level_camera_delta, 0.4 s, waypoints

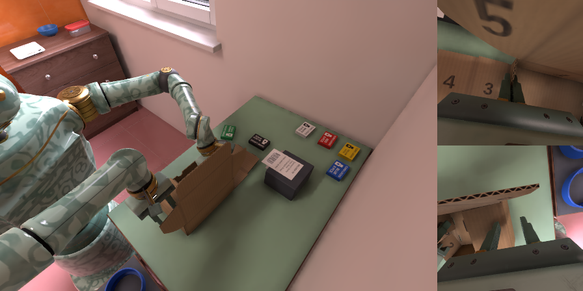R -179 585 267, 20 98 -9, -67 7 -74, 43. L -15 650 419, 35 89 -29, -67 2 -74, 2. Base. Camera 686, -4 75 66, 100 6 0

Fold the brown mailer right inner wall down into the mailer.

R524522516486500496501 L498503499502502499498 B500500500
